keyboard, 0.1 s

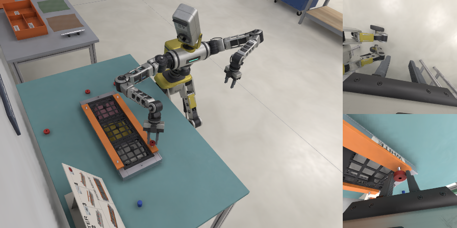R 8 1178 882, -1 91 -42, 100 0 -3, 32. L 500 1125 1367, 0 100 0, 55 0 -83, 50. Base. Camera 1267, 7 73 68, 100 -9 0

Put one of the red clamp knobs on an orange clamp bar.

R> f1 x13
